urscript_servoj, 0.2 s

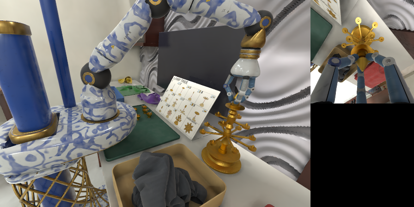R joints 37 36 5 70 -4 74 47, 516 -307 1077, 0 -1 -100, 20 -98 1, 21, tips 0 -18 146, 17 8 146, -17 5 146. Torso joints 574. Base. Camera -2 -592 1255, 45 80 -39, 88 -48 4
servoj([0.6475, 0.6357, 0.0956, 1.2207, -0.0659, 1.2868, 0.8149])
rq_move(217)
set_thumb([0.000, -0.018, 0.146])
set_index([0.017, 0.008, 0.146])
set_middle([-0.017, 0.005, 0.146])
set_torso([0.574])
set_base([0.000, 0.000, 0.0000])

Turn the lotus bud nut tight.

servoj([0.6654, 0.6396, 0.1273, 1.2160, -0.0884, 1.2930, 0.6552])
rq_move(195)
set_thumb([0.000, -0.026, 0.146])
set_index([0.023, 0.013, 0.146])
set_middle([-0.023, 0.010, 0.146])
